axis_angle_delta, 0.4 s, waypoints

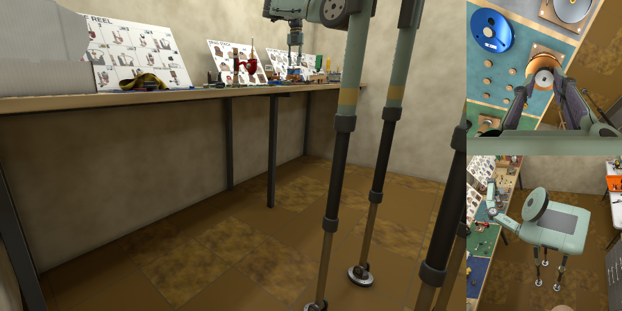R 729 -371 904, 0 0 -100, -86 -51 0, 34. Base. Camera -223 732 802, 78 -55 -30, -58 -81 -2

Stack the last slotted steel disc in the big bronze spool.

position: 0.0 0.0 -1.2; rotation: 0.01 -0.01 -1.00 0.5; gripper: 3.1
base: 0.0 0.0 0.0
